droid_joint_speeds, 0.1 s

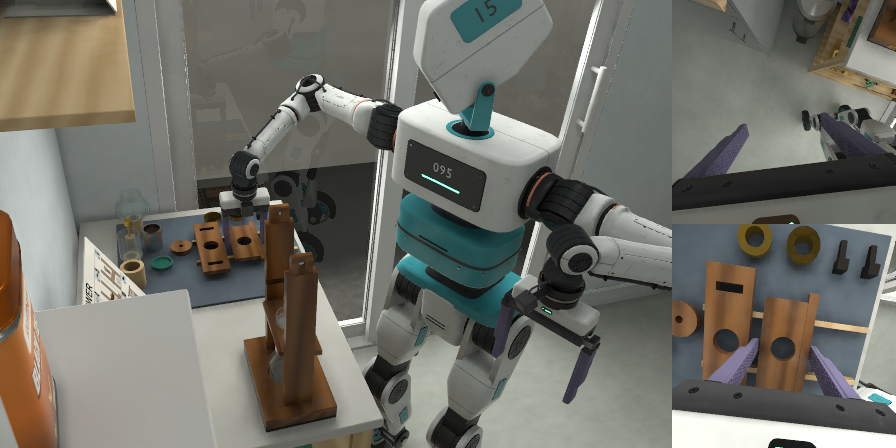R joints 100 100 -125 110 74 -71 -49, 274 -534 35, -5 -10 -99, -89 45 0, 88. L joints 141 83 -124 124 -76 101 -139, 329 369 267, 0 0 -100, 0 -100 0, 128. Torso joints 385. Base. Camera 1129 647 1042, -60 -58 -54, -72 69 5

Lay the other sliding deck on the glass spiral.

[0.00, -0.01, 0.00, -0.01, 0.01, 0.00, -0.01, 0.43, 0.00, 0.00, 0.00, 0.00, 0.00, 0.00, 0.00, 0.00, 0.000, 0.000, 0.000, 0.00]
